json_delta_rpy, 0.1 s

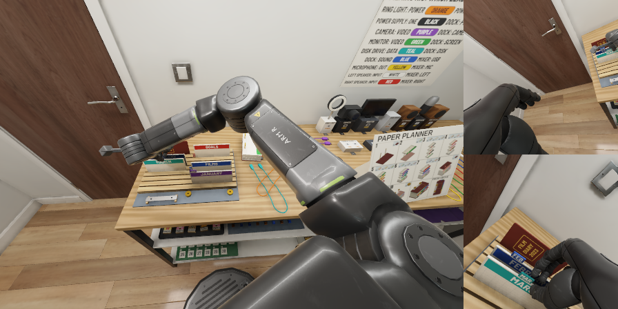R 599 -15 121, 17 -8 -98, 89 -41 19, 9, tips 15 34 125, 24 59 125, 7 59 125, -10 40 66, -21 39 60. L 272 342 476, 0 0 -100, -100 0 0, 96, tips 15 12 123, 21 -106 124, 4 -106 125, -13 -107 122, -28 -104 102. Base. Head -30 44. Camera 76 -38 583, 61 -36 -71, -50 -87 2

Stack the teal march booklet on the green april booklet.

{"right": {"position": {"x": 0.3, "y": 0.2, "z": -5.0}, "grip": 0.09}}
